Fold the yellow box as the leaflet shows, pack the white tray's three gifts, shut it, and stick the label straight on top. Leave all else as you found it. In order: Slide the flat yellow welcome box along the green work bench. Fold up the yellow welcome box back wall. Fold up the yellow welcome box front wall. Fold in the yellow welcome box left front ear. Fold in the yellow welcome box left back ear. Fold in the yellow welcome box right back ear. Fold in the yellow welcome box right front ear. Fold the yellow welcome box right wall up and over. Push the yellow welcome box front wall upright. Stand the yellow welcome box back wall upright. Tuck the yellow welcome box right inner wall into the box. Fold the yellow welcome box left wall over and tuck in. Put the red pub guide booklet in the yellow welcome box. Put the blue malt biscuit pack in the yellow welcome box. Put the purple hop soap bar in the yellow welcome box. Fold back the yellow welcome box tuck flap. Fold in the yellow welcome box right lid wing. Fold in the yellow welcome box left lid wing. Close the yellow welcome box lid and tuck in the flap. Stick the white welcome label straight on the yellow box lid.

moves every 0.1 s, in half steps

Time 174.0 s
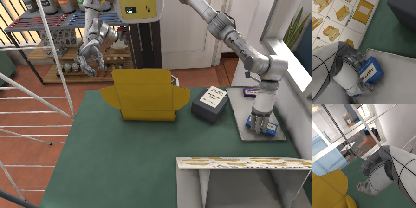C548 R424623412550547427417499444025t515530634i525571635m507571635r488572632e375663504 L591664360522596484555501584050t513482634i525417635m507416635r488420631e568613470

L495396518t500483497
L488390521t500483497
L471404526499496502500t500483497
L442432536497488501500t500483497
L415462544496484502500t500482497
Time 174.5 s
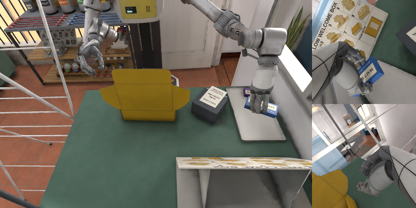C548 R424623412550547427417499444025t515530634i525571635m507571635r488572632e375663504 L583640367523596484550503586050t513483634i525417635m507416635r488420631e578614477

L403484548496482502500t500482497
L400496549496480502500t500483497
L399500548496480502500t500483497
L397500547498482503500t500483497
L397500547498482503500t500482497
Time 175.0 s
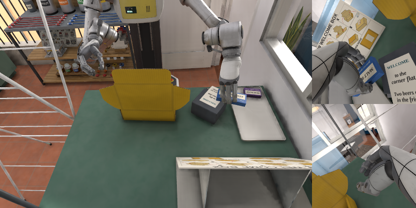C548 R424623412550547427417499444025t515530634i525571635m507571635r488572632e375663504 L557639378524596484534507594050t513483634i525417635m507416635r488420631e577629484

L397502547496482502500t500482497
L397500547496482502500t500483497
L399502548498480503500t500483497
L397500547497480501500t500483497
L396500544497482501500t499482497
